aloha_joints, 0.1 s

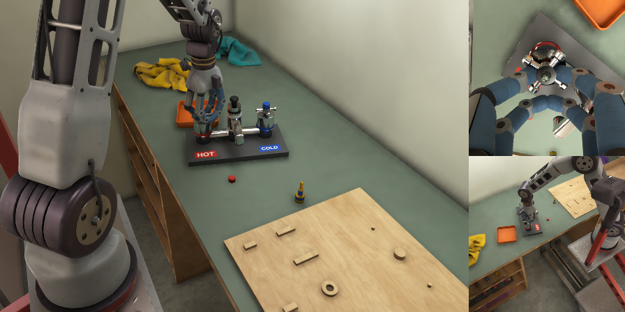R joints -41 26 112 0 43 22, 666 333 112, -1 0 -100, 94 34 -1, 15, tips 19 -16 146, 18 15 145, -18 5 142, -18 -4 141. Torso joints 393. Base. Camera 348 -484 690, 34 69 -64, 90 -44 -1
[-0.722, 0.458, 1.948, 0.004, 0.744, 0.376, 0.12, 0.019, -0.016, 0.146, 0.018, 0.015, 0.145, -0.018, 0.005, 0.142, -0.018, -0.004, 0.141, 0.393, 0.000, 0.000, 0.000]

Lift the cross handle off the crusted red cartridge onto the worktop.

[-0.721, 0.457, 1.947, 0.004, 0.744, 0.376, 0.00, 0.018, 0.026, 0.117, 0.018, -0.037, 0.101, -0.018, -0.037, 0.104, -0.018, 0.037, 0.103, 0.393, 0.000, 0.000, 0.000]
